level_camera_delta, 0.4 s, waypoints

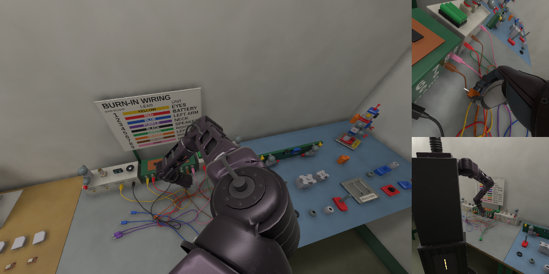R -109 728 364, -18 98 4, 98 17 14, 7, tips 14 28 105, 21 47 106, 5 47 105, -9 36 47, -18 35 43. Base. Head -60 46. Camera 794, 0 72 69, 100 0 0

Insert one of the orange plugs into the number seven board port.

R489501542501497500493t501516494i497491496m499493496r500499500l501499501 B500500500 E501500
